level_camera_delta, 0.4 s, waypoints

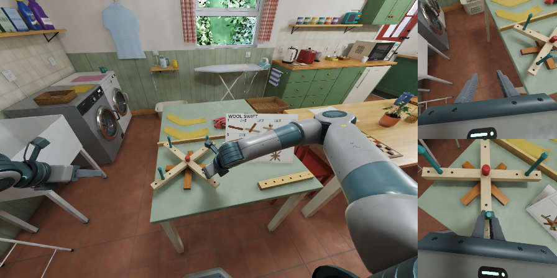R 0 564 410, -28 89 36, 79 0 62, 13. L -469 457 329, -1 81 59, 100 -1 3, 56. Base. Head -10 40. Camera 678, 0 65 76, 100 0 0

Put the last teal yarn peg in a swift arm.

R500500500500501500524 L500500500500500500500 B500500500 E500500
